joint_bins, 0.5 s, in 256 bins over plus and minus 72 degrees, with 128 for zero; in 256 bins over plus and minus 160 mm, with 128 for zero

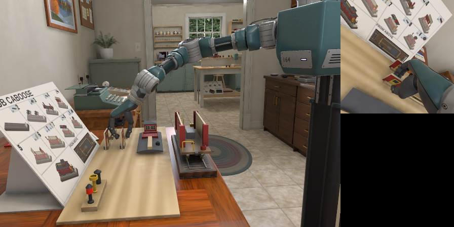R joints 80 42 -103 80 48 -52 71, 671 -235 58, -1 0 -100, 97 -23 -1, 24, tips 15 27 124, 24 66 126, 6 66 125, -10 40 66, -21 39 60. Torso joints 673. Base. Camera 764 716 358, -28 -93 -23, -96 29 -3

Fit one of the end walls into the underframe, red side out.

128 128 127 128 128 128 128 35 128 132 128 128 123 128 128 124 128 128 128 128 128 128 128 128 128 128 128
